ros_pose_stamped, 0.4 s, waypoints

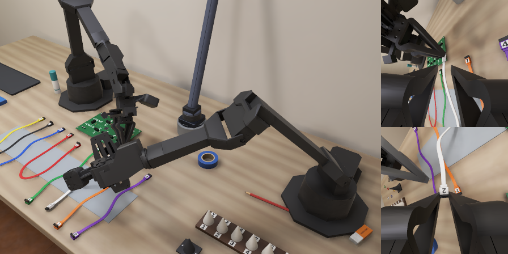R 251 -60 83, 42 39 -82, -29 -80 -53, 13. L 300 -39 92, -67 -57 -47, 12 54 -83, 20. Camera 746 527 691, -65 -47 -59, -58 82 0
right_pose: {position: {x: 0.2506, y: -0.0604, z: 0.0831}, orientation: {x: -0.933, y: 0.199, z: -0.170, w: 0.248}}
right_gripper: {position: 0.0130}
left_pose: {position: {x: 0.2999, y: -0.0389, z: 0.0920}, orientation: {x: -0.225, y: -0.827, z: 0.426, w: 0.290}}
left_gripper: {position: 0.0204}

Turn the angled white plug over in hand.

right_pose: {position: {x: 0.2506, y: -0.0605, z: 0.0830}, orientation: {x: -0.933, y: 0.199, z: -0.170, w: 0.247}}
right_gripper: {position: 0.0030}
left_pose: {position: {x: 0.2999, y: -0.0389, z: 0.0922}, orientation: {x: -0.225, y: -0.827, z: 0.426, w: 0.290}}
left_gripper: {position: 0.0205}
